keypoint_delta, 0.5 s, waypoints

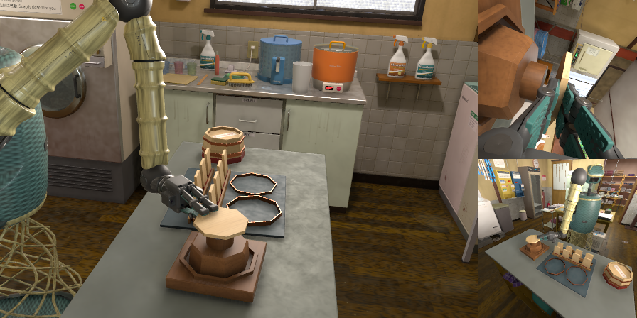R -56 584 984, 67 2 -74, 1 -100 -1, 8. Camera 724, 2 40 91, 100 -4 0

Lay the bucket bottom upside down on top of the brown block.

R500508500500492500500508500
